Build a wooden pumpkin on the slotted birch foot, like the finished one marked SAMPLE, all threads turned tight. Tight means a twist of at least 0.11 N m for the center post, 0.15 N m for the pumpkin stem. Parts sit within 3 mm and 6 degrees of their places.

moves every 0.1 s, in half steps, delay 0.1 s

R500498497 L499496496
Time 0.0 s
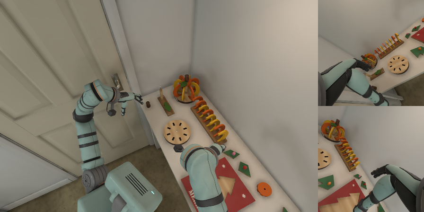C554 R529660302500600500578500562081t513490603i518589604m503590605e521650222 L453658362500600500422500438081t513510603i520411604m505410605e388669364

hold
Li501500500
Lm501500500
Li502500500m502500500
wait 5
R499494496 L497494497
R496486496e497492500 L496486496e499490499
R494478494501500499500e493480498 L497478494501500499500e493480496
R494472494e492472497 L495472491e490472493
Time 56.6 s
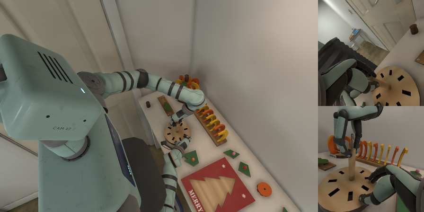C554 R507728353482578559590490542042t513511605i518566605m504566605e480682246 L503709369500600500594500533010t513471604i520449604m506446605e461648397

L498498499500500500500
Rm499502500
Rt494499500
Li500501500m500507497
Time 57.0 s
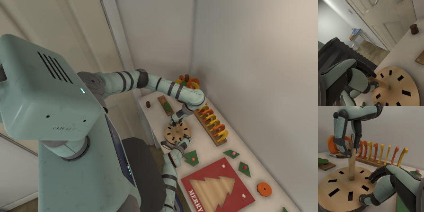C554 R507728353482578559590490542042t513512604i518566605m504567605e479682246 L503709369500600500594500534010t513471604i520450604m506446606e461648397

Rt494499500
hold
Rt494499500
Rm498502501
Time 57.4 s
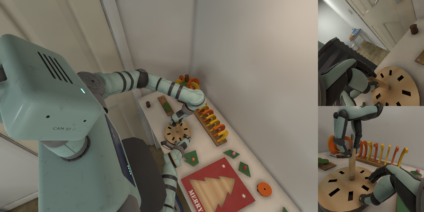C554 R507728353481578559590490542042t513512604i518566605m504567605e480682246 L503709369500600500594500533010t513471604i520450605m506446605e461648397

Rt494500500 Lt498493498m499505498
L501498496500498500500t499497499i500500499m500502499
Rm499502501 L501496493500494500500t500501500i500499500m500499500
L501496493500474500500t500501500i500498500m500499500
L501498496500450500500t499501500i500498501m500498500
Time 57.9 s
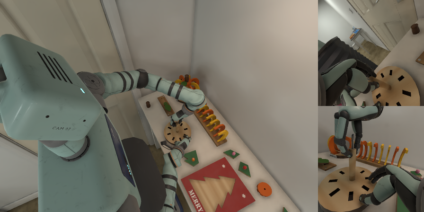C554 R507728353482578559590490542042t513512604i518566605m503567605e480682246 L503709369500600500592500538013t514473605i520449604m506446605e460648398

L498498499500420500500t499501500i500498500m500497500
L498498499500396500500t499503500i500497500m500497500
L499498502500388500500t500502499i500498500m500499500
L499498502498386499500i500499500e402526515
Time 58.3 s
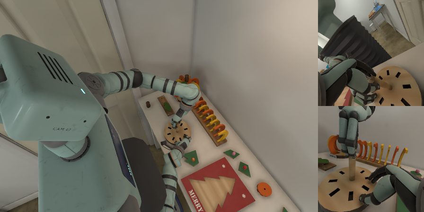C554 R507728353482578560590490542042t513512604i518566605m503567605e480682246 L503709368500600501549500587019t512476605i520446605m506443605e447651402

L498498499498384499500t500501500
L498498499500384500500i500499500
L499500502501384498500t500501500e400520495
Rt495499500 L500500500501386498500t500501500
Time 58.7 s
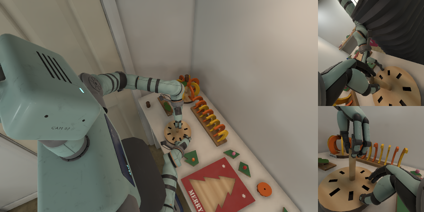C554 R507728353482578559590489542042t513513604i518566605m503567605e480682246 L503709368499600501464499593021t512477604i520445605m506443605e425656403

Rm500501500 L500498497500386497500i500499500e417536463
L500496497500386497500e427556435
Rm500500501 L502496497501386498500
L501498498501388498500e467580377
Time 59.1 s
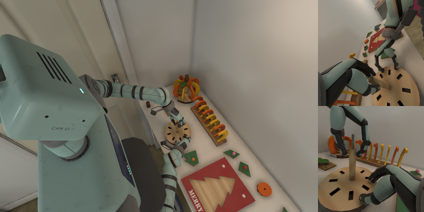C554 R507728353482578559590490542042t513513604i518566605m503568605e480682246 L503709368499600500405499532022t512478604i520444605m506443605e410667390

L502498501501408498500
Rt494498500 L502498501503432500500
Rm499499500 L501498498503464500500
Rt494497500 L500498500502488501500
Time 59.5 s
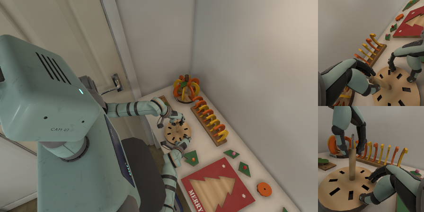C554 R507728353482578560590489541041t513513605i518566605m504568606e479682246 L503709368500600499404500471022t512478604i520444605m506443605e408677370

hold
hold
hold
Rm499499500
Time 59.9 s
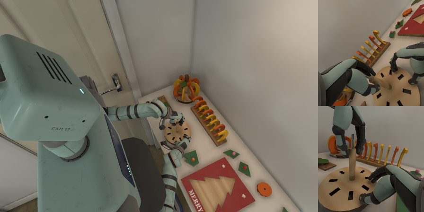C554 R507728353482578560590489542042t513513605i518566605m503567605e480682246 L503709368500600500405500469022t512478604i520444605m506443605e409678369

Rt494497500 Lt500495500i500504500m500505500
hold
Lm500506500
Rm500498500 Lt500496500m500501499
Rt494496499 Lt501498499m499503499
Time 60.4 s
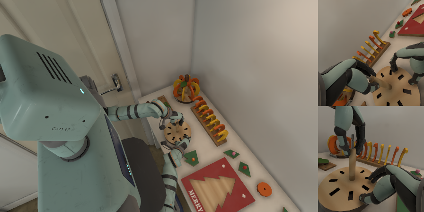C554 R507728353482578559590490542042t514512605i518566605m504567605e480682246 L503709368500600500405500469013t513473604i520447605m505447606e409678369

Lt501494498i499502499m499504498
Lt501493498i499503499m499505498
Lt501494498
Rt494497500m499499500 L501498498
Lt500494498i500503499
L501498498500512500500
L500498500500536500500
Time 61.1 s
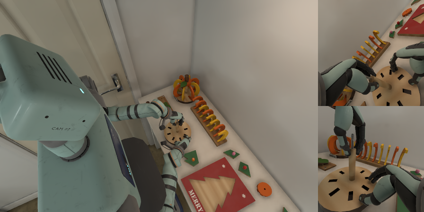C554 R507728353482578560590489542042t513512604i518566605m504567605e480682246 L503709368500600500404500473012t512472604i520448605m505448605e408677371

L503498500500566500500
Rt494498500 L503498500500596500500
L500498500497612500500t500492498i499503500m501504499e536414625
L502498501497614500500t501490497m501505498
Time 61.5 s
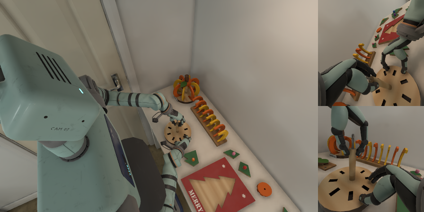C554 R507728353482578559590489542042t513512604i518566605m503567605e480682246 L503709368500600501408499539011t512472604i520448604m505448605e412663395

Rm499499501 L502498501499614502500i499504499e572442564
L503498500499616502500
L502498497497618500500
L501498498497616500500t500490497e600484499
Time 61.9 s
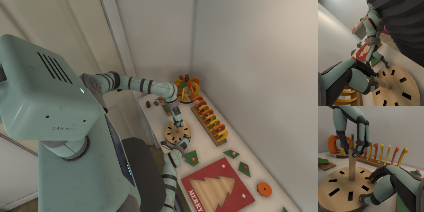C554 R507728353482578560590489542042t513511604i518566605m503566605e479682246 L503709369500600501472500596011t513472604i520448605m506448605e429653405

Rt494499500 L502498497499616502500
L502498497502618501500
L501498496502618501500
Rm500501500 L501498496502618501500
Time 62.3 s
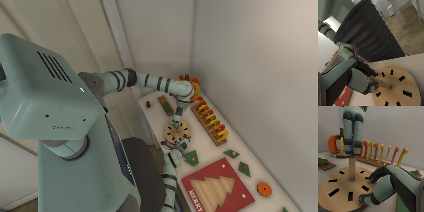C554 R507728353482578560590489542042t513511605i518566605m503566605e479682246 L503709369501600500557500582011t513472604i520449605m506448605e451649402

Rt494500500 L501498496502604501500
Rm500501501 L500496497502580501500
L500496497502552501500
Rm499501501
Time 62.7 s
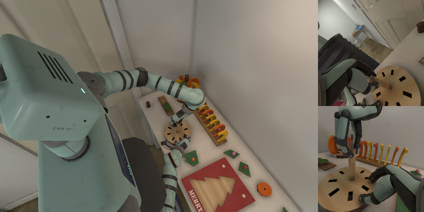C554 R507728353481578559590490542042t514512605i518566605m504566605e480682246 L503709368500600500594500534011t513472604i520448605m506448605e462646398

L500498497500504500500t498494498i499502499m500503499
hold
Rm499502500 Lt498493498
Lt499496499i500501500m500502500
L498498499500496500500t500499500i501500500m500501500
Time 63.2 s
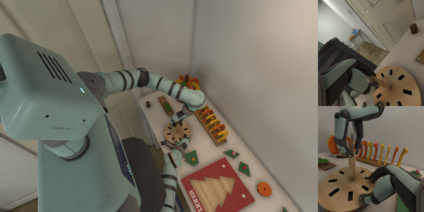C554 R507728353481578559590490542042t514512605i518566605m503566605e480682246 L503709368500600500595500532012t513472604i520448604m506448605e463646398

Rt494500499 L498498499500482500500t500501500i500499500m500499500
L500498500500462500500t500501500i500498500m500498500e479510507
L500498500500436500500t500502500i500497500m500497500
Rm499501501 L498498499500410500500i500498500
